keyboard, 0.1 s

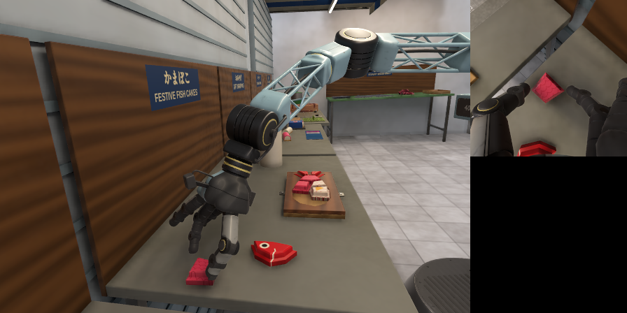R -86 334 497, -42 88 -23, -49 0 87, 71, tips 0 -48 176, 30 125 156, 0 46 179, -30 124 157. Base. Camera 1127, -2 26 97, 100 7 0

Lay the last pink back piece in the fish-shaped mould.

> f3
